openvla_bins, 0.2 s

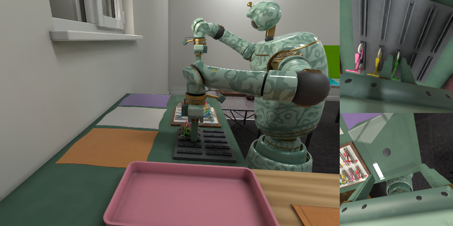R 161 -263 1136, 0 94 35, 18 -34 92, 110. L 84 79 688, 0 94 35, -9 35 -93, 19. Base. Camera 346, 1 -94 -35

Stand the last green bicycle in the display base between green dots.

128 128 128 128 128 128 255 128 129 128 128 128 128 44 128 128 128
